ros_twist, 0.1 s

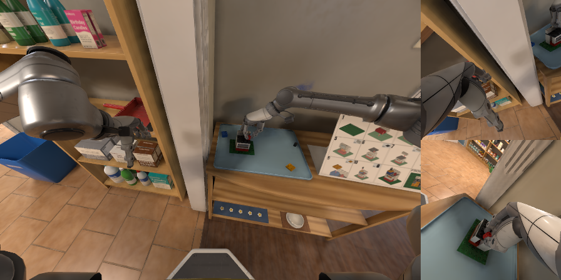R 627 -189 98, 1 2 -100, 13 99 2, 6, tips 16 37 134, 26 61 136, 7 57 134, -11 47 60. L 432 225 230, 0 0 -100, -100 0 0, 104, tips 9 10 133, 25 -112 135, 6 -113 135, -11 -113 131. Base. Camera 136 0 565, 70 0 -71, 0 -100 0

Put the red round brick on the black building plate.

right_twist: {linear: {x: 0.001, y: -0.002, z: -0.009}, angular: {x: 0.00, y: 0.00, z: 0.00}}
right_gripper: {position: 0.000}
right_thumb: {thumb_x: 0.000, thumb_y: 0.000, thumb_z: 0.000}
right_index: {index_x: 0.000, index_y: 0.000, index_z: 0.000}
right_middle: {middle_x: 0.000, middle_y: 0.000, middle_z: 0.000}
right_ring: {ring_x: 0.000, ring_y: 0.000, ring_z: 0.000}
left_twist: {linear: {x: 0.000, y: 0.000, z: 0.000}, angular: {x: 0.00, y: 0.00, z: 0.00}}
left_gripper: {position: 0.104}
left_thumb: {thumb_x: 0.000, thumb_y: 0.000, thumb_z: 0.000}
left_index: {index_x: 0.000, index_y: 0.000, index_z: 0.000}
left_middle: {middle_x: 0.000, middle_y: 0.000, middle_z: 0.000}
left_ring: {ring_x: 0.000, ring_y: 0.000, ring_z: 0.000}
cmd_vel: {linear: {x: 0.000, y: 0.000}, angular: {z: 0.00}}
